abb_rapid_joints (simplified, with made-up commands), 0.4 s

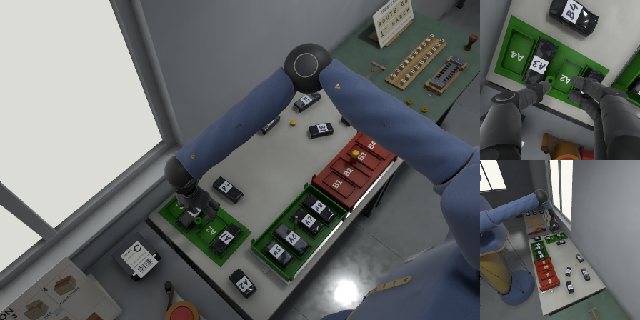R joints 106 -8 -123 83 -62 19 -32, 745 199 130, 0 -9 -100, -85 -53 5, 34, tips 0 -29 177, 15 28 178, -15 28 178. Torso joints 757. Base. Camera 153 425 1402, 44 -31 -84, -64 -76 -6
MoveAbsJ [105.8,-7.7,-123.0,83.3,-62.1,19.3,-31.8], v10, fine, tool0;
g_MoveTo 34.5;
Set_thumb [0.0,-29.2,176.5];
Set_index [15.2,27.8,177.9];
Set_middle [-15.2,27.7,178.1];
Set_torso [756.9];
Set_base [0.0,0.0,0.0];

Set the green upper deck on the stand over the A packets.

MoveAbsJ [104.9,-7.7,-126.0,83.3,-55.2,17.6,-64.8], v100, fine, tool0;
g_MoveTo 34.8;
Set_thumb [0.0,-29.2,176.4];
Set_index [15.2,28.5,177.8];
Set_middle [-15.2,27.3,178.1];
